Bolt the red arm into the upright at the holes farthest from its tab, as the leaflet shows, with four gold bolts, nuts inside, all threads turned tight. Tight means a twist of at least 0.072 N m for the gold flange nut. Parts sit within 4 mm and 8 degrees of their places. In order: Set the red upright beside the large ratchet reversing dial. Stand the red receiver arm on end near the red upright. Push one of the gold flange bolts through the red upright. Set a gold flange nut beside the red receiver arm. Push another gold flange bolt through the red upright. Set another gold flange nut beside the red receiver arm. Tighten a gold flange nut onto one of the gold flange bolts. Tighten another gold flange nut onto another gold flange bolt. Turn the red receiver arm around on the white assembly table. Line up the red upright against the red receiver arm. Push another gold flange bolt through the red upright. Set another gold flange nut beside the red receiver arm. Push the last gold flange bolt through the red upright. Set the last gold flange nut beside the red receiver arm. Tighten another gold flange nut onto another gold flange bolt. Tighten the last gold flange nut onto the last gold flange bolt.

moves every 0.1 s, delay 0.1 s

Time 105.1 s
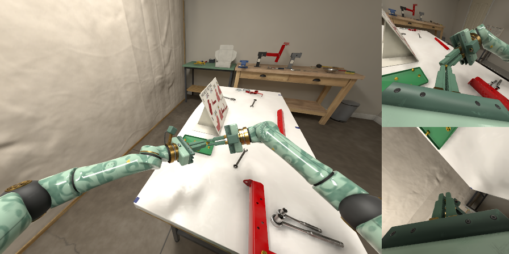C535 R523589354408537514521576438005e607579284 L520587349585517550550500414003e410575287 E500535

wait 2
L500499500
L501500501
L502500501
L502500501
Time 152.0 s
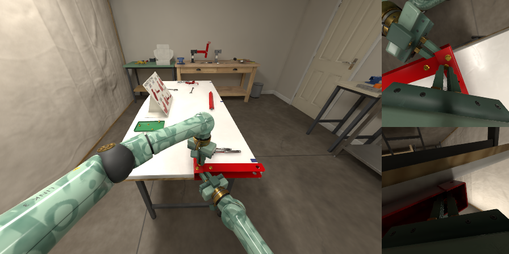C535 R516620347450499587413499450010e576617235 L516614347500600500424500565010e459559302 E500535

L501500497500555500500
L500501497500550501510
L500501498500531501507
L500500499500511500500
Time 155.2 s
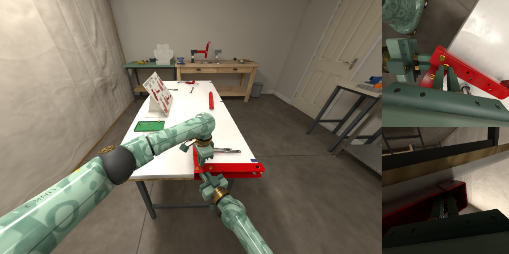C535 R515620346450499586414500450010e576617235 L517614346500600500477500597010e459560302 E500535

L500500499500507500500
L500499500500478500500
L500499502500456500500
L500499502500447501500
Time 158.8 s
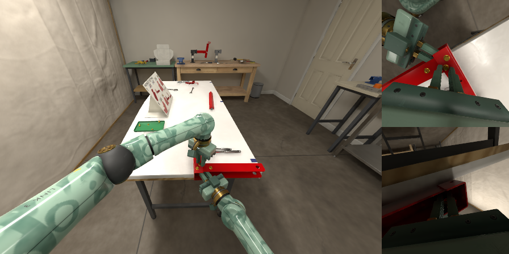C535 R516620347450499587413499450010e576617235 L516614347500600500420500560017e459559302 E500535

L497499501499446499500
L497499500500446499500
L497499499500449500483
L499499499500469500500
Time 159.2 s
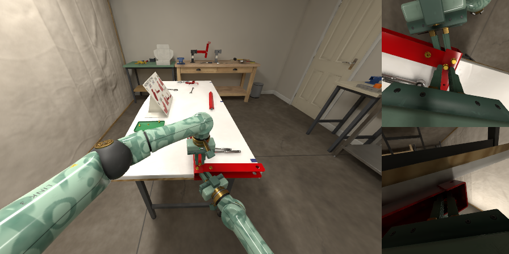C535 R516620347450499587413499450010e576617235 L515614347500600500402500481017e457556303 E500535

L500500499500490500500
hold
hold
hold
L501499500500523500500
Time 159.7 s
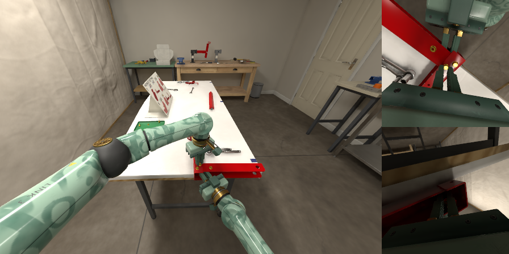C535 R516620347450499587413499450010e576617235 L515614347500600500411500454010e457555304 E500535

L502500500500547500500
L503500499500554500500
L502500499500554500500
L502500498500555500500
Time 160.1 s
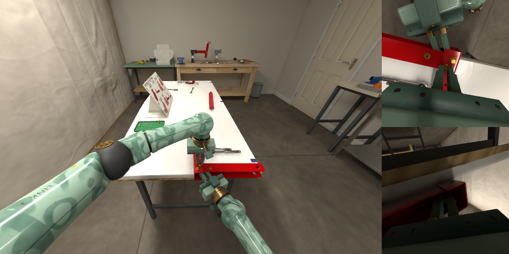C535 R516620346450499587413499450010e576617235 L516614347500600500400500508010e458557303 E500535

L502500498500555501500
L502500497500554501500
L501500497500554501500
L500500497500554500500
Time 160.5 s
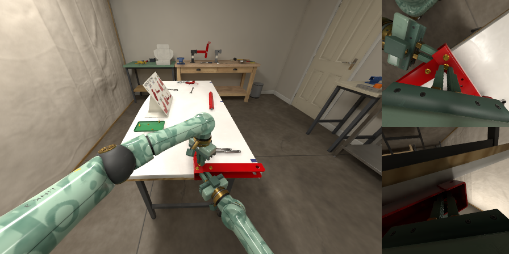C535 R516620346450499587413499450010e576617235 L517614347500600500440500580010e460560302 E500535

L500500497500550500510
L500500498500531501507
L500500499500511501500
L500500499
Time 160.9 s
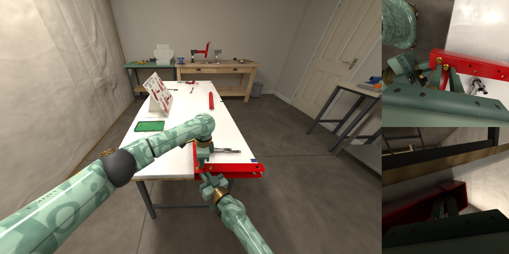C535 R516620347450499587413499450010e576617235 L517614346500600500504500600017e460562301 E500535

L499500499500496500500
L499499501500476500500
L500499502500456500500
L500499502500447500500
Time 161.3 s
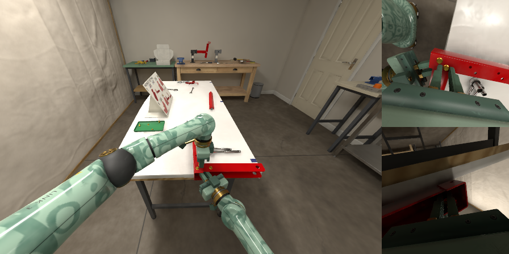C535 R516620347450499587413500450010e576617235 L517615346500600500489500599017e460561302 E500535

L499499502500446500500e497492502
L498499502500446500500
L498499501500445500500
L498499500500446499500
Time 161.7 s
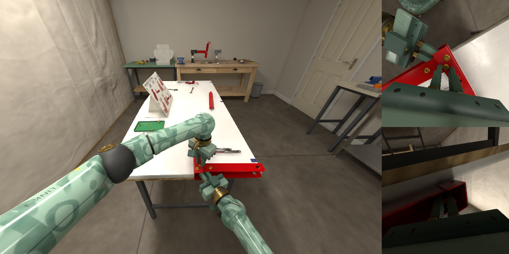C535 R516620347450499587413499450010e576617235 L516615347499600500420500560017e460558302 E500535

L497499500500446499500
L497499500500445500500
L498499499500449500483
L499499499500469500500
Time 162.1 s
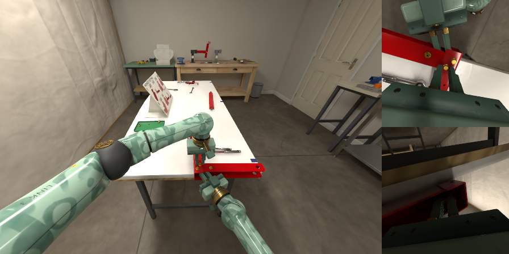C535 R516620347450499587413499450010e576617235 L515614347500600500402500481017e458556303 E500535

L499500499500489500500
hold
L500500500500504500500
L501500500500524500500
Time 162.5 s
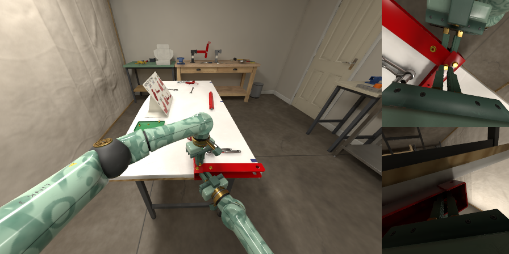C535 R516620347450499587413499450010e576617235 L515614347500600500411500454010e457556304 E500535

L502500500500544500500
L502500499500553500500
L502500499500554500500
L502500499500555500500
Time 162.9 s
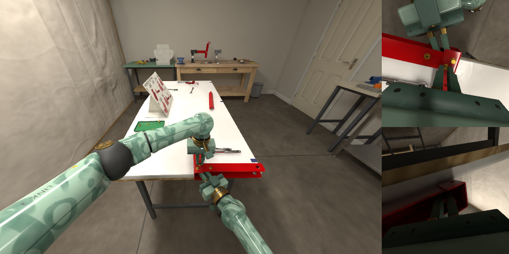C535 R516620346450499587413499450010e576617235 L516614347500600500400500508010e458558303 E500535

L502500498500555501500
L502500498500554501500
L501500497500554500500
L500500497500554500500
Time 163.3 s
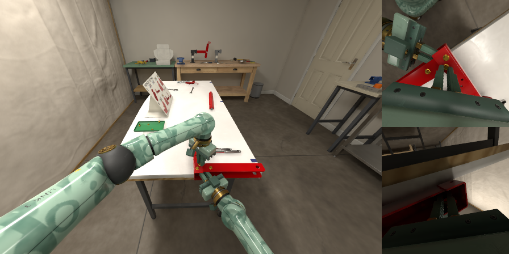C535 R516620347450499587413499450010e576617235 L517614347500600500440500580010e460560302 E500535

L500500497500551500510
L500500498501532500507
hold
L500500499
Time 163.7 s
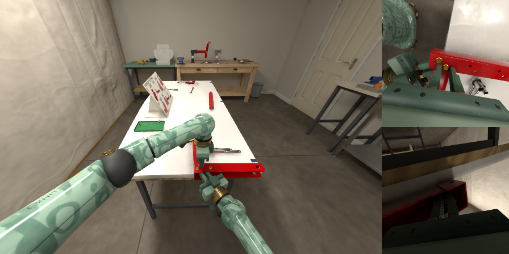C535 R516620347450499587413499450010e576617235 L517614346500600500504500600017e459562301 E500535

L500500499500496501500
L500499500500477500500e500493503
L500499502500456500500
L499499503500447500500
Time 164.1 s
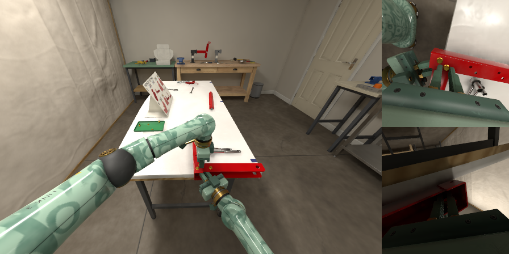C535 R516620347450499587413499450010e576617235 L517615346500600500490500600017e459561302 E500535

L499499502499445500500
L498499501500445499500
L498499501500445500500
L498499501500446500500
